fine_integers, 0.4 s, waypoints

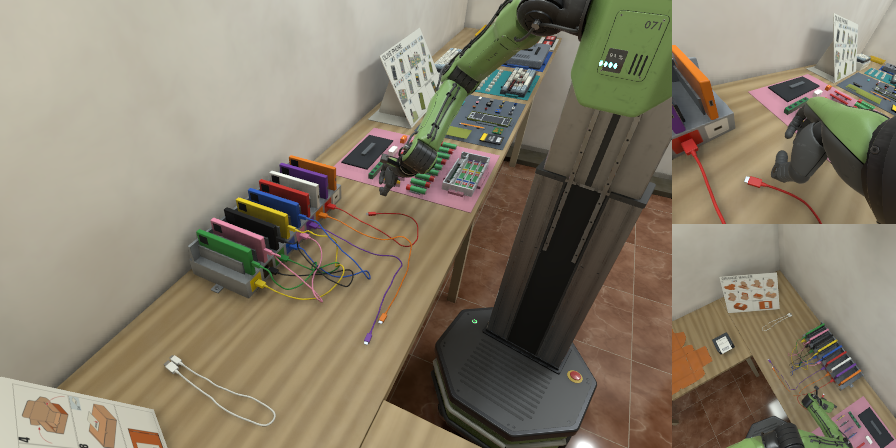R 165 -482 67, 19 -31 -93, -77 -63 5, 13, tips 18 27 107, 17 66 108, 7 44 74, -10 40 66. Base. Camera 1043 116 789, -58 -52 -63, -65 76 -2
16487,-48180,6702,26302,-12364,4589,1299,1763,2721,10683,1730,6647,10791,653,4394,7363,-1003,4030,6585,0,0,0

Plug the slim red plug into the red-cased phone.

14308,-47153,5907,26862,-11997,4375,1286,1730,2690,10657,1725,6618,10793,653,4412,7348,-1003,4053,6572,6,0,4
